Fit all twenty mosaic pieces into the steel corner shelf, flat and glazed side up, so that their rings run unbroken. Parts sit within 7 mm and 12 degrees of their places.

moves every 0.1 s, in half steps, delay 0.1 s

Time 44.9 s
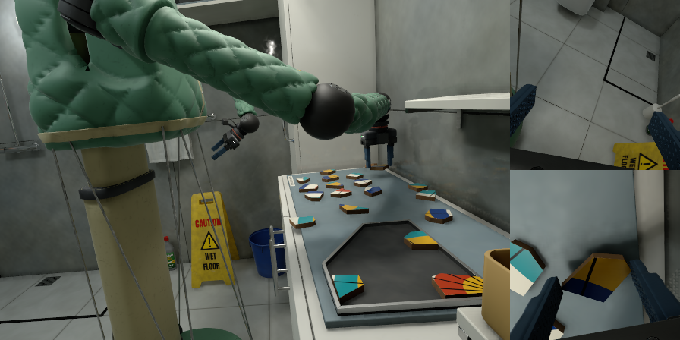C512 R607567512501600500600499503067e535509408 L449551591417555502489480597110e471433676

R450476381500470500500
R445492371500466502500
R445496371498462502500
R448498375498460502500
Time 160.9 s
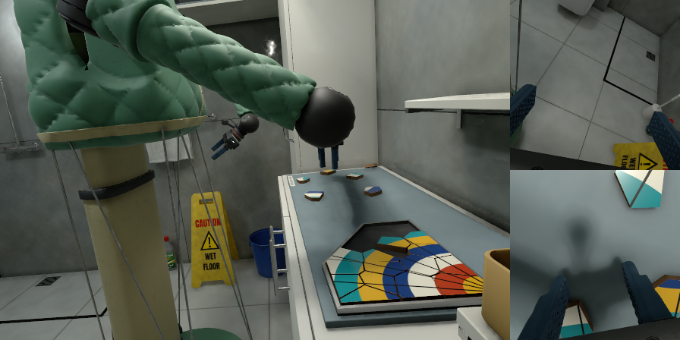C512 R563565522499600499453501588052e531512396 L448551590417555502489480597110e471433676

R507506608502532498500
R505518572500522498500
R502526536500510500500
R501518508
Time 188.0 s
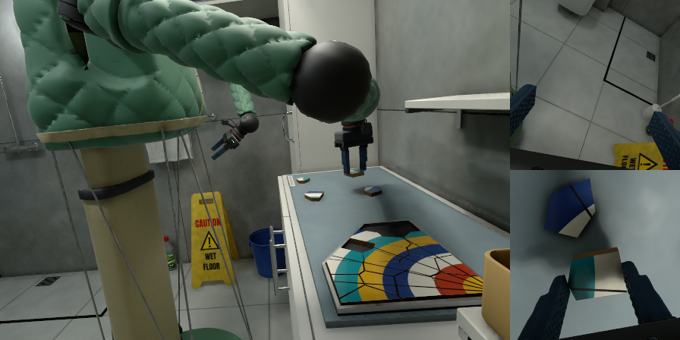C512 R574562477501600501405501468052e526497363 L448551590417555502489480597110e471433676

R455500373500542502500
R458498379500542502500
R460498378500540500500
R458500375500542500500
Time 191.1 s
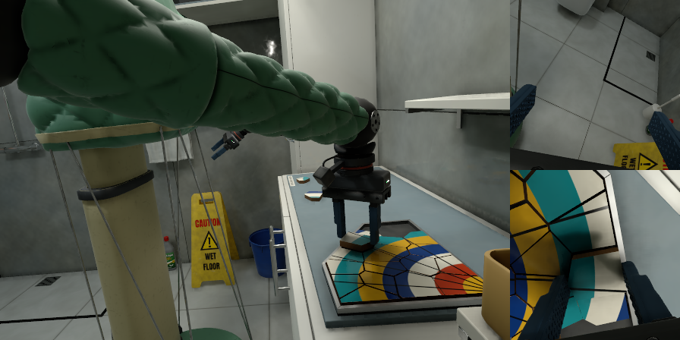C512 R542570380501600501423500564052e450481299 L448551590417555502489480597110e471432676

R498508500
R498504500
hold
R498500498
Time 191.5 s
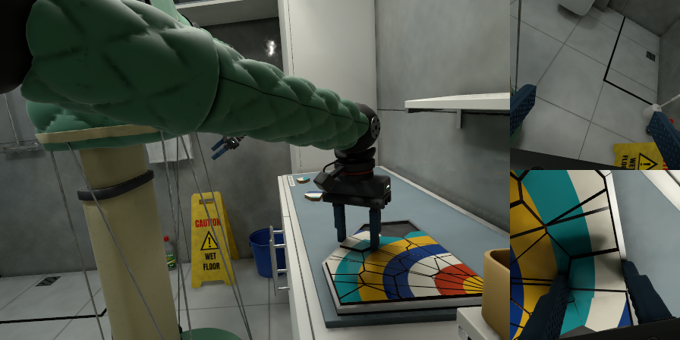C512 R542572380501600501423500564052e451482299 L448551590417555502489480597110e471432676

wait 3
R498498500500500500510
R498498500500500500505
hold
R498498498
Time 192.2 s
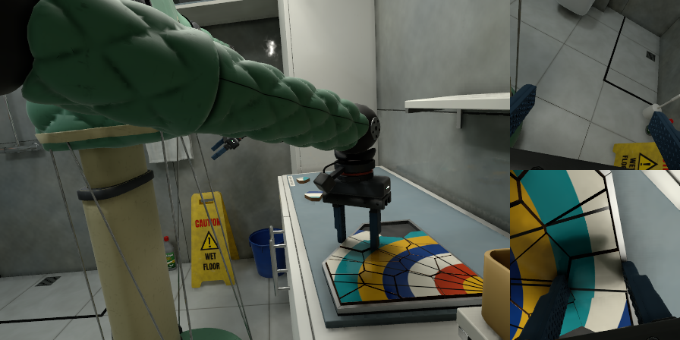C512 R542572380501600501423500564060e451482299 L448551590417555502489480597110e471432676

hold
hold
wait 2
R498482500500500500517
R498468506500498500500
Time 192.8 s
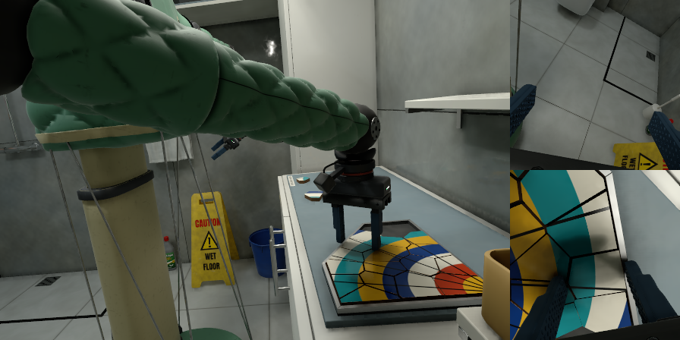C512 R542573380501600501423500564057e451482299 L448551590417555502489480597110e471432676

R497464540500490500500
R495468578500480500500
R497480608500470500500
R496490627500464500500e587540544
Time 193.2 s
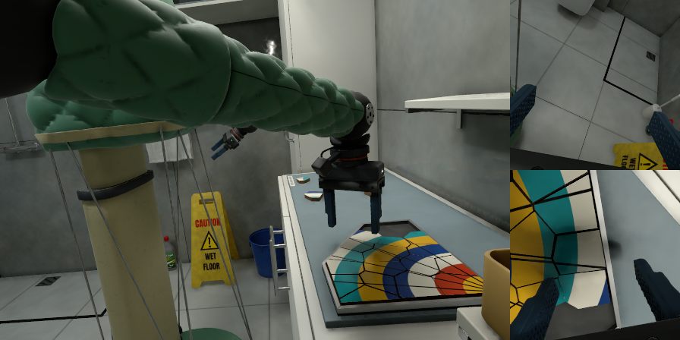C512 R542566388501600501419500558074e455483301 L448551590417555502489480597110e471432676

R497496631500458500500
R496496627500456500500
R495498631500454500500
R493498629500454500500
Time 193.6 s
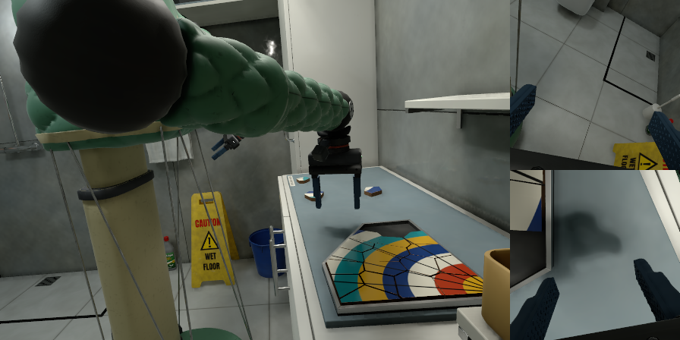C512 R542565416500600501405500532074e473492311 L449551590417555502489480597110e471433676

R493496631500452500500
R495498629500454500500e602528587
R497498629500456500500
R496500625500460500500
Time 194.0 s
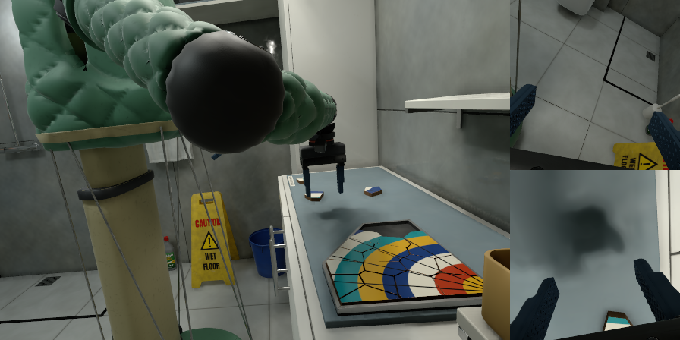C512 R541565444500600500400500497074e494500328 L448551590417555502489480597110e471432676

R494502621500466500500
R495508605500474500500
R494518567502484500500
R496524528502494500500
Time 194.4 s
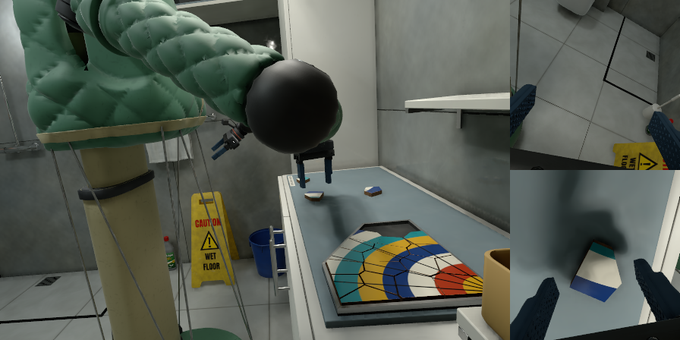C512 R540566470500600499404499472074e511505348 L448551591417555502489480597110e471433676

R496516504
R498504498
hold
hold
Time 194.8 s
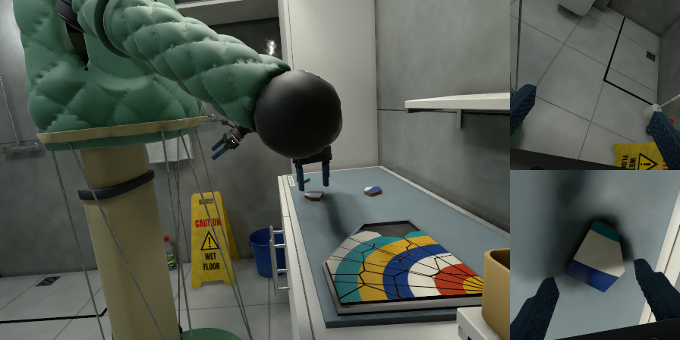C512 R540570474500600500405499469074e512507351 L448551590417555502489480597110e471433676

R498506500500500498500
R498514498
R498516498
R498514496
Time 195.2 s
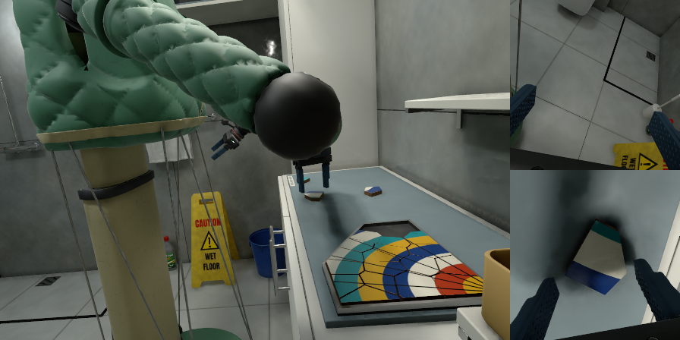C512 R540572474500600500405500469074e512508351 L448551590417555502489480597110e471433676

R498510498
R498506498
hold
hold
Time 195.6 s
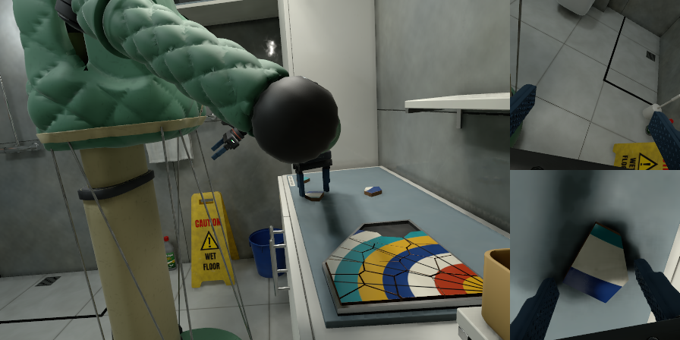C512 R540575474500600500405500469074e511509352 L448551590417555502489480597110e471433676

hold
R498496498500500500477
hold
R498498498
hold
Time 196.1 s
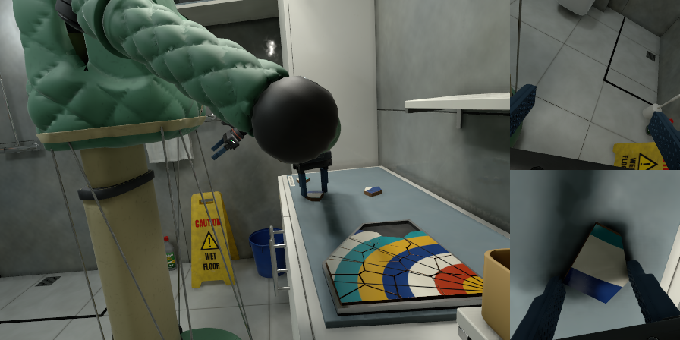C512 R540575474500600500405500469061e511509351 L448551590417555502489480597110e471433676

hold
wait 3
R498482498
R500464494500498500500
R510444471500494500500
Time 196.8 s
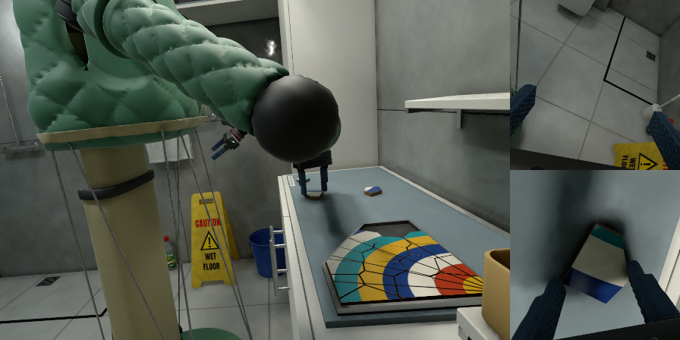C512 R540573474500600500405500469060e511509351 L448551590417555502489480597110e471433676

R522438440500490500500
R536456407502488500500
R546478383500484500500
R551492370500480500500
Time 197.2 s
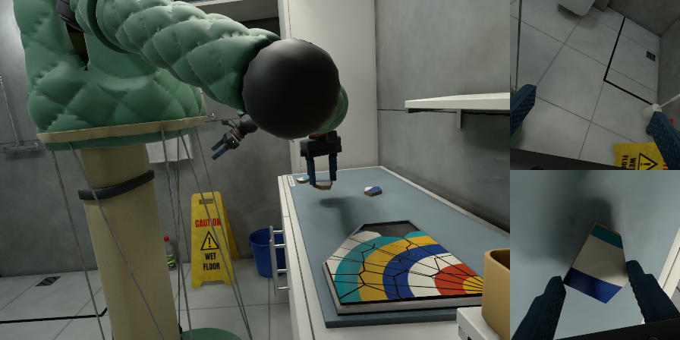C512 R546563459500600500408500462060e509500341 L448551590417555502489480597110e471433676

R552496374500480500500
R552498372500480500500
R552496372498480498500
R552496374498482498500
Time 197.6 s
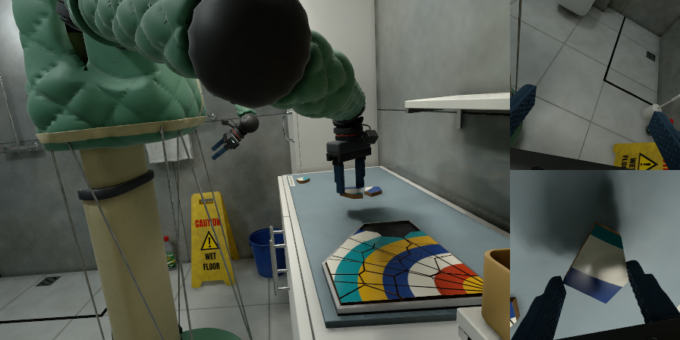C512 R558562432500600500415500448060e498489325 L448551590417555502489480597110e471432676

R550498378500482500500
R546506383500484500500
R541516393500488500500
R526526432500492498500
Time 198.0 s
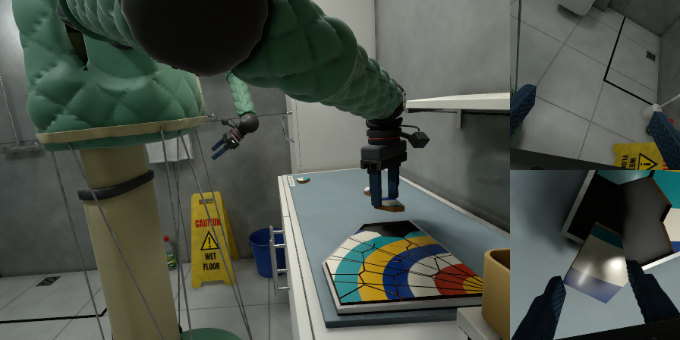C512 R569564406500600500422500438060e488481314 L448551590417555502489480597110e471432676

R510530473
R500520494
R498504500
hold
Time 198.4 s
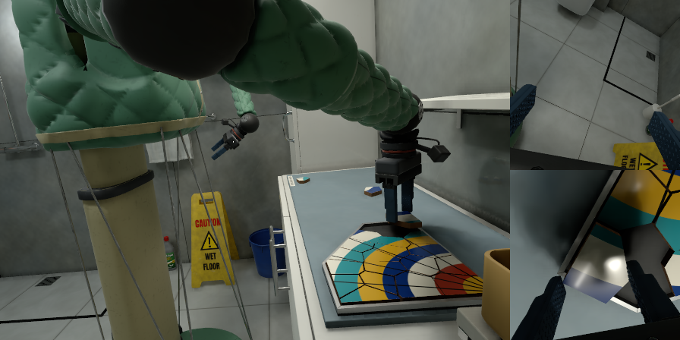C512 R571569400501600500423501436060e485481313 L448551590417555502489480597110e471432676

hold
R496504498500500502500
R498512498498500502500
R498514498
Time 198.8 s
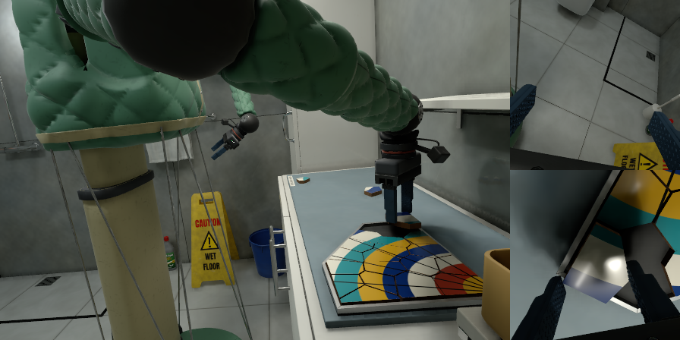C512 R571570400500600500423500436060e485482313 L448551590417555502489480597110e471432676

R498512500
R498510500
R498506500
R496502498
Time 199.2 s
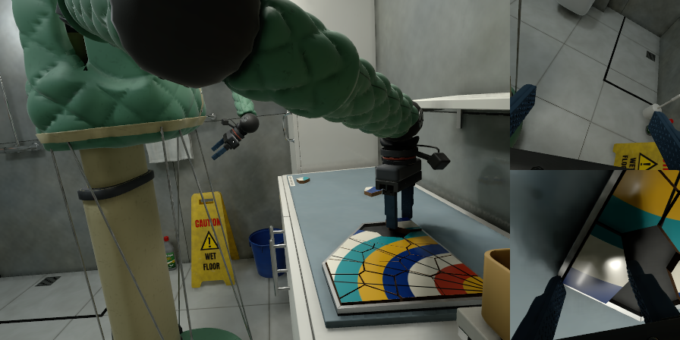C512 R571573400500600499423499436060e486483314 L448551590417555502489480597110e471432676

hold
R498498498
Re510496505
hold
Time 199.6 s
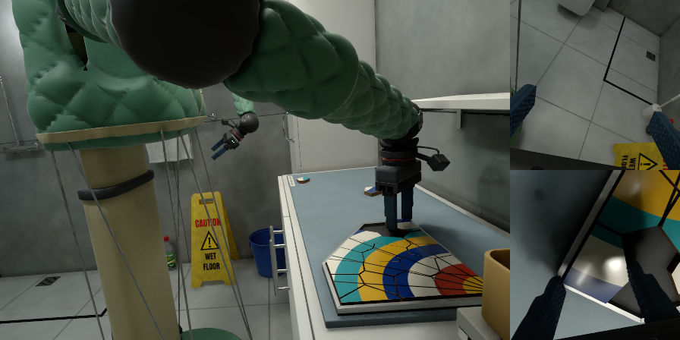C512 R571573400500600499423499436060e486483314 L448551590417555502489480597110e471432676

hold
R498498500500500500510
R498496498500500500505
R498496498
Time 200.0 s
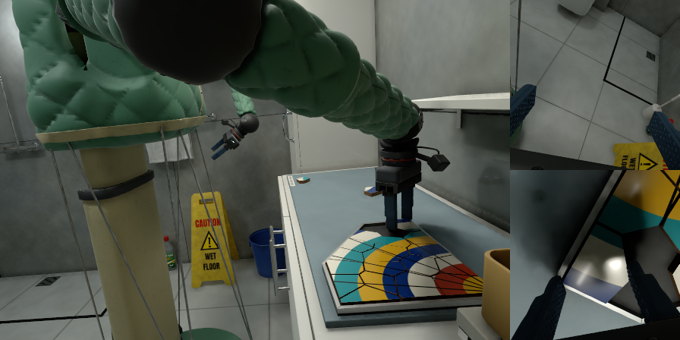C512 R571573400500600499423499436066e486482314 L448551590417555502489480597110e471432676

hold
hold
hold
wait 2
R498482500
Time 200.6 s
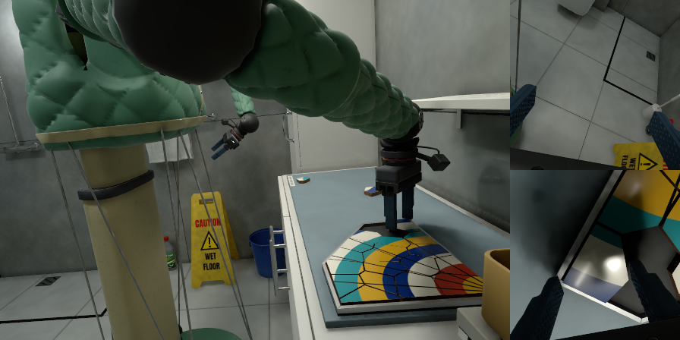C512 R571573400500600499423499436065e486482314 L448551590417555502489480597110e471432676

R498468506502502500500
R505460538502518498500
R511464575500536498500
R517476607500552500500
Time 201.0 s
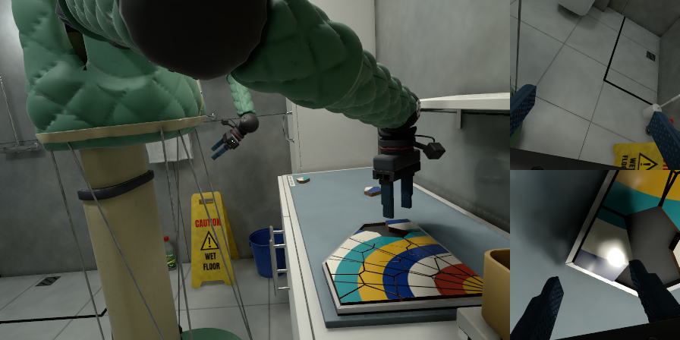C512 R572567406500600500418500443065e488481315 L448551590417555502489480597110e471432676

R522488627500566500500
R521496633500574500500
R521498629500576500500
R519498629502578498500
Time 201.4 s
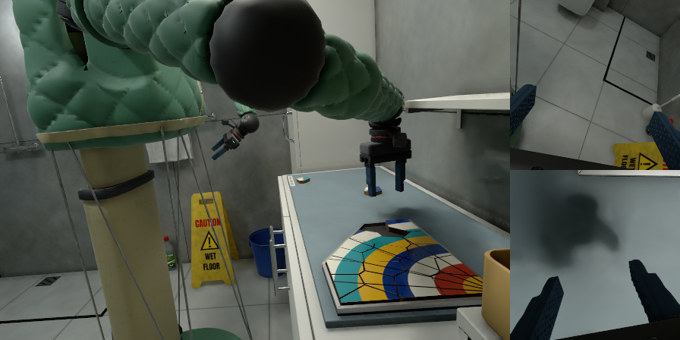C512 R577565433500600499401500489065e502490329 L449551591416555502489480597110e471432676

R518498625502572498500
R518502619500562498500
R517508607500550500500
R511518571500530500500
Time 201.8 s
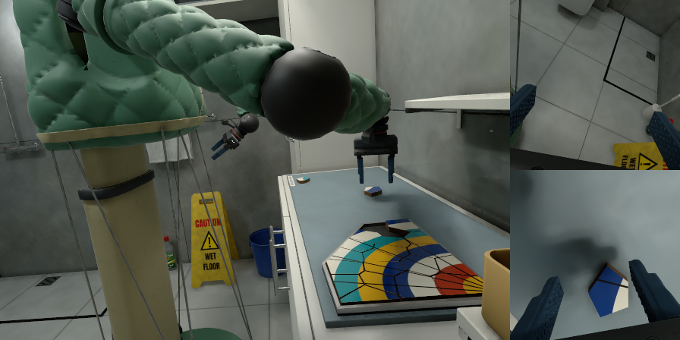C512 R582566459500600499407500538065e515501349 L448551590417555502489480597110e471432676

R504526532502512498500
R500516506
R498504498
R496498496500500500500
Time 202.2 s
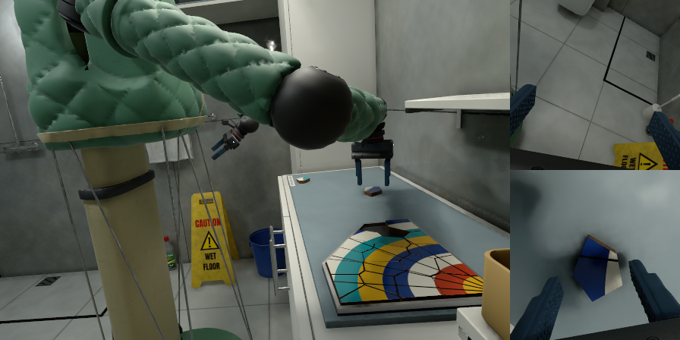C512 R583570466500600500411500547065e518506358 L448551590417555502489480597110e471433676

R496498498
R498498500500500500496
R498504500
R496512498500502500500
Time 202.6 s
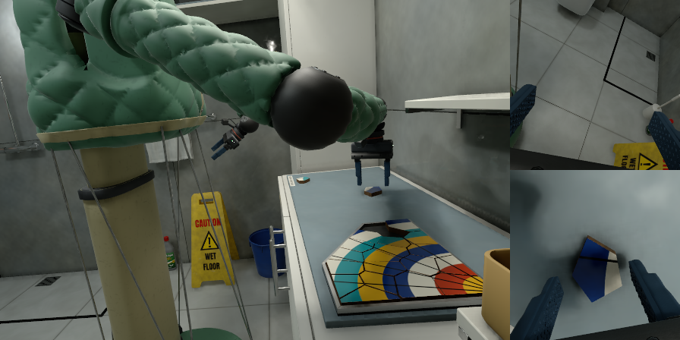C512 R583570466500600500412500547062e518506358 L448551590417555502489480597110e471432676

R496516498
R496514498
R498510498
R498506498
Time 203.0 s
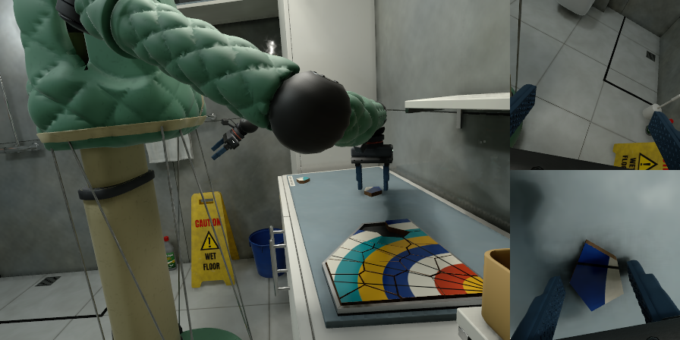C512 R583574466500600500412500547061e517507359 L448551590417555502489480597110e471433676

hold
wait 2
R498496498500500500477
hold
hold
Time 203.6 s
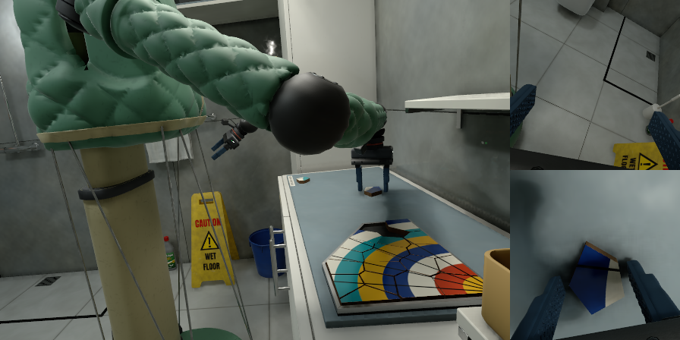C512 R583575466500600500412500547061e517508359 L448551590417555502489480597110e471433676

R498498500
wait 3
R498498498
hold
hold
R498484498
R496466496500496500500
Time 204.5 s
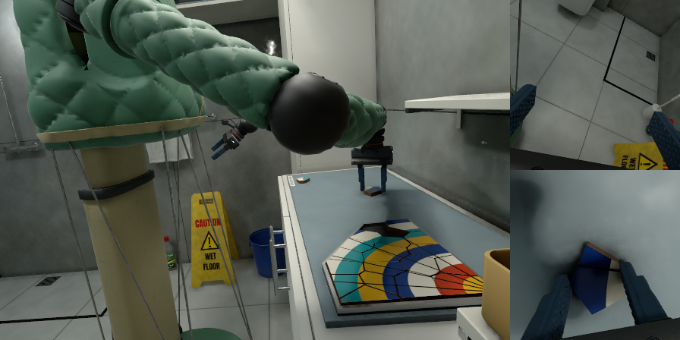C512 R583575466500600500412500547048e517508359 L448551590417555502489480597110e471433676

R491448481500474500500
R483442461500448500500
R478454439500432500500
R471474428500424500500
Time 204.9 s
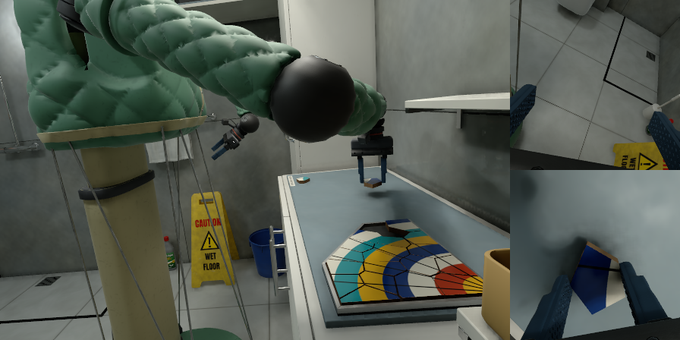C512 R582567464500600500406500535048e517501353 L449551590417555502489480597110e471433676

R469486424500418500500
R471492430500420502500
R472498434500420502500
R474498436500420500500
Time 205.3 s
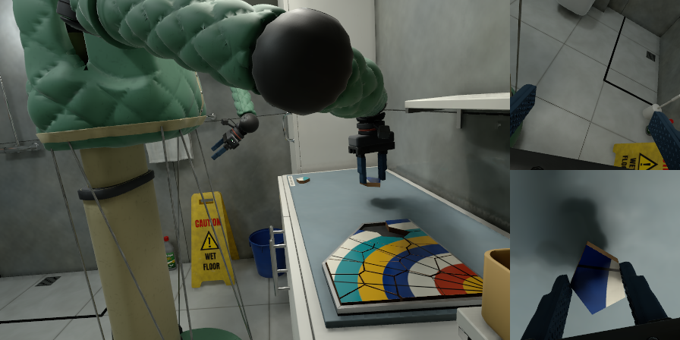C512 R575562447500600500404500471048e512491339 L448551590417555502489480597110e471432676

R474496436500420500500
R474496434500418500500
R474496436500420500500
R473498432500418500500
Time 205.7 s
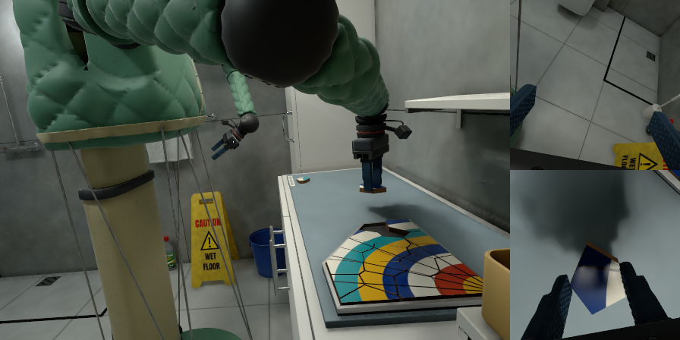C512 R570562434501600500437501422048e505483328 L448551590417555502489480597110e471432676

R473496432500418500500
R471498432500418500500e467462462
R471498428500420500500e463460460
R471500424500420500500
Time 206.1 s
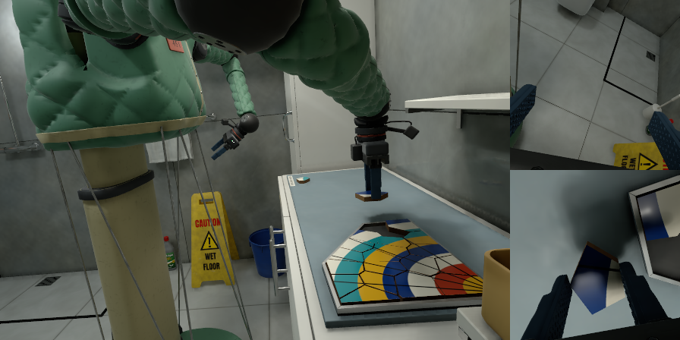C512 R565562419500600500493500400048e496475318 L448551590417555502489480597110e471432676

R469508420500424500500
R469516428500434500500
R479526451498458500500
R490528477498480500500
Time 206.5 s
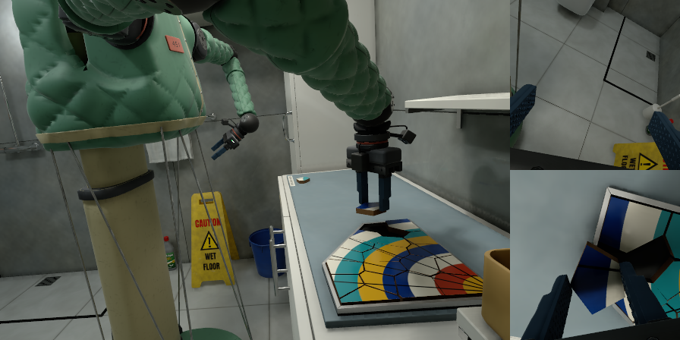C512 R559564403500600501546501411048e485469309 L448551590417555502489480597110e471432676

R496520494
hold
hold
R498496498
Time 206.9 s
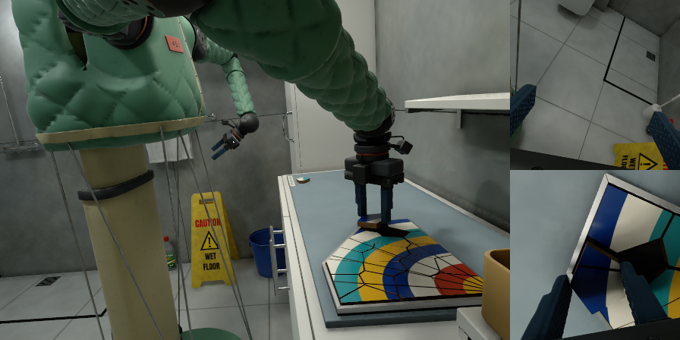C512 R558569401500600500554500416048e483470308 L449551590417555502489480597110e471432676

hold
hold
R498504498502500498500
R500512498
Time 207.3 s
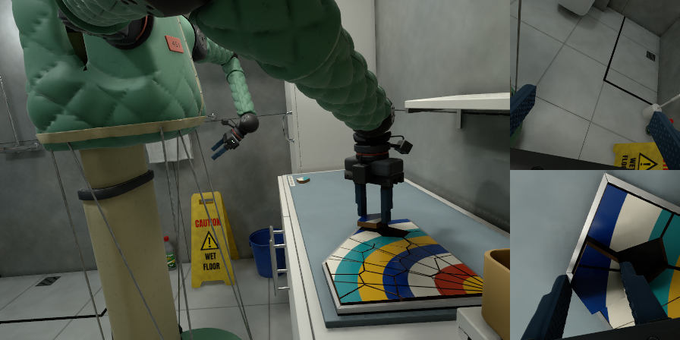C512 R558569400500600500553500416048e483470308 L448551590417555502489480597110e471432676

R500516498
R498512498
R496508498
R498506500
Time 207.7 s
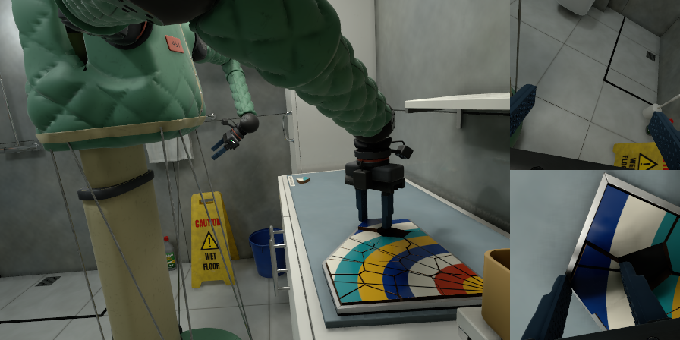C512 R558572400501600501554500416048e483471309 L448551590417555502489480597110e471432676

R498502500
hold
R498498498
hold
hold
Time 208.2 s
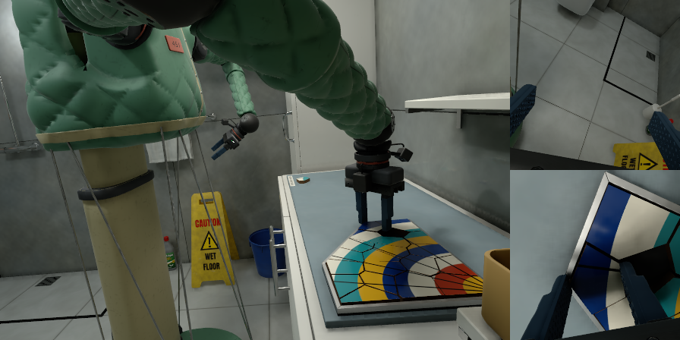C512 R558573400501600501554500416048e483472309 L448551590417555502489480597110e471432676

hold
R496498500500498498510
R496498500500498498505
R498498498500500500500
hold
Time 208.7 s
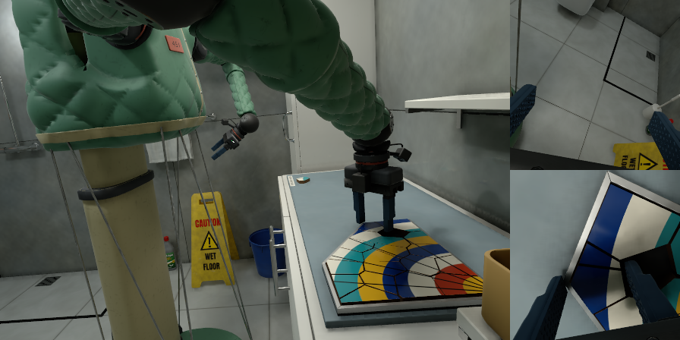C512 R558573401501600501554500416053e483472309 L448551590417555502489480597110e471432676

hold
hold
R496482500500500500505
R496466506
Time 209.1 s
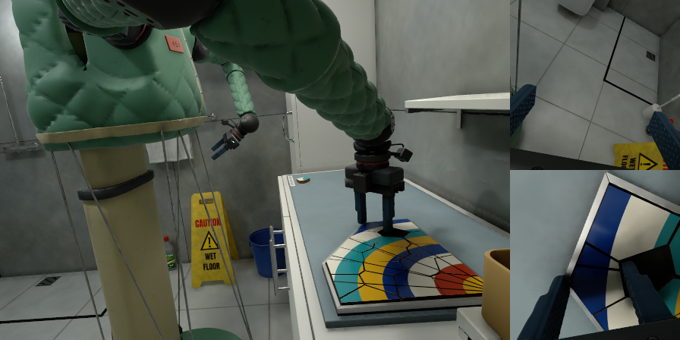C512 R558573400501600501554500416053e483472309 L448551590417555502489480597110e471432676

R492460537500502500500
R485464573500504500500e546500527
R479474608500506500500
R478488622500506500500
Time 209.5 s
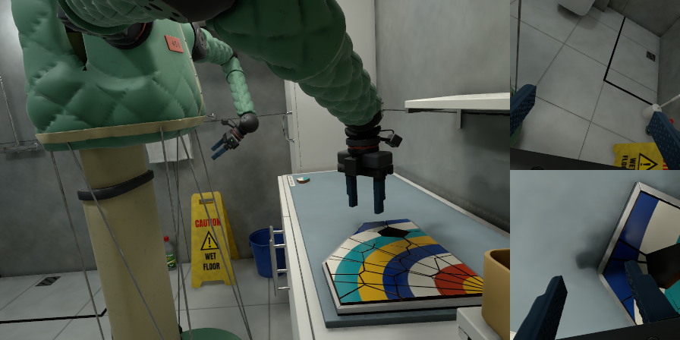C512 R556566411501600500552500415058e487470311 L448551590417555502489480597110e471432676

R477496630500508500500
R476498626500508500500
R474498624502508500500
R475498628502508500500
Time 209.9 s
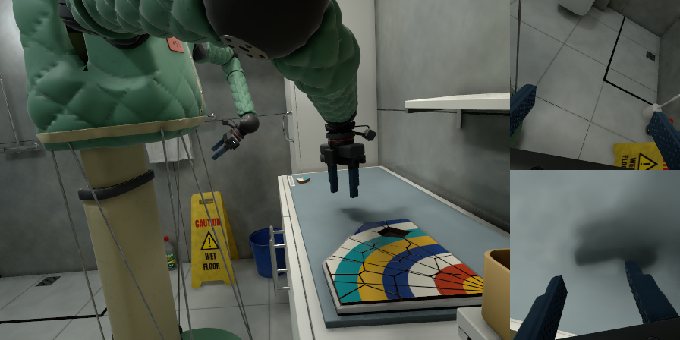C512 R552565439501600500547500412058e503477324 L449551591416555502489480597110e471432676

R475498630500510500500
R476498626500510500500
R475498630502508502500
R476496626500508500500
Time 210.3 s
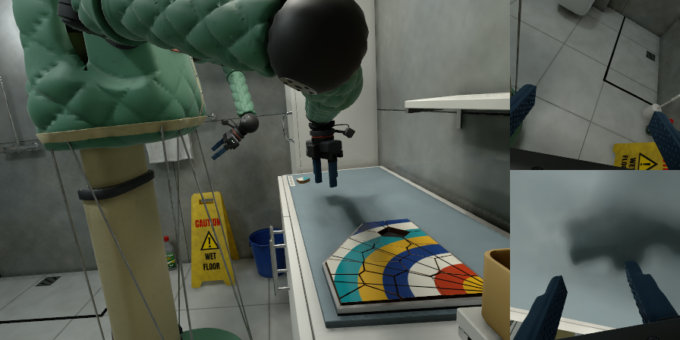C512 R547565467501600500541500409058e518486343 L448551590417555502489480597110e471432676

R477496630500508500500
R476498628500508500500
R476498626502508500500
R476498624502508500500
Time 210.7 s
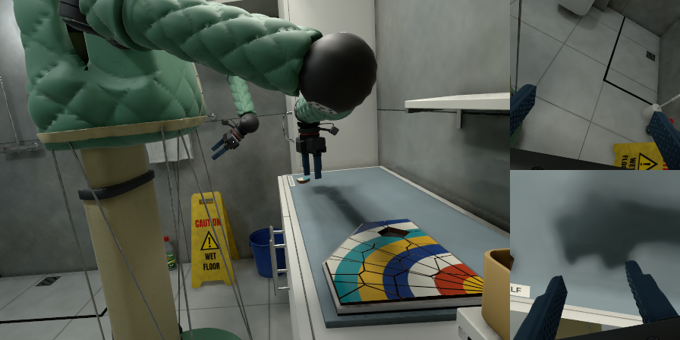C512 R542565495500600500535500406058e530494367 L448551590417555502489480597110e471433676

R478502616500506500500
R477508608500504500500
R485518569
R492524531502502500500
